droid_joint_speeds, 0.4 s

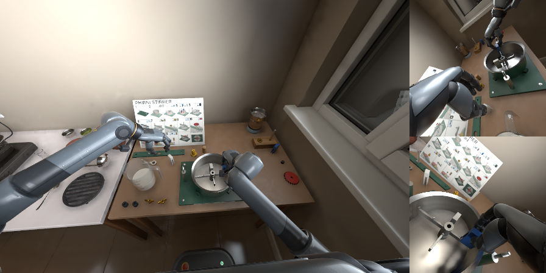R joints -4 27 -33 125 -1 -72 37, 479 -136 121, 6 3 -100, 99 11 6, 10, tips 17 32 123, 25 58 125, 6 58 124, -13 42 57. L joints 30 64 -33 117 82 -61 -20, 531 168 206, 0 -1 -100, -42 91 -1, 34, tips 16 -21 124, 26 -72 125, 6 -72 125, -13 -41 66. Torso joints 702. Base. Head -4 46. Camera 131 -6 698, 69 -5 -72, -7 -100 0

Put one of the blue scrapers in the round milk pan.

[-0.01, 0.00, -0.01, -0.03, -0.01, 0.03, 0.00, 1.00, 0.000, 0.000, 0.000, 0.000, 0.000, 0.000, 0.000, 0.000, 0.000, 0.000, 0.000, 0.000, 0.00, 0.00, 0.00, 0.00, 0.00, 0.00, 0.00, 0.65, 0.000, 0.000, 0.000, 0.000, 0.000, 0.000, 0.000, 0.000, 0.000, 0.000, 0.000, 0.000, 0.000, 0.000, 0.000, 0.000, 0.00, 0.00]
